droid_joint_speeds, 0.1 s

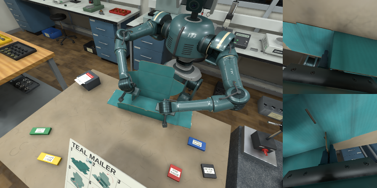R joints 91 9 -119 68 -59 90 34, 425 -82 40, -49 -16 -86, 30 -95 0, 2. L joints 77 39 -99 89 -67 84 69, 378 150 29, -52 -22 -83, 39 -92 -1, 14. Torso joints 436. Base. Camera 857 372 719, -50 -46 -74, -70 72 3

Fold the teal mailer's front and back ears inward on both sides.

[0.00, 0.00, 0.00, 0.00, 0.00, 0.00, 0.00, 1.00, -0.02, -0.03, 0.00, -0.02, -0.01, -0.02, 0.01, 0.92, -0.001, 0.000, 0.000, 0.00]
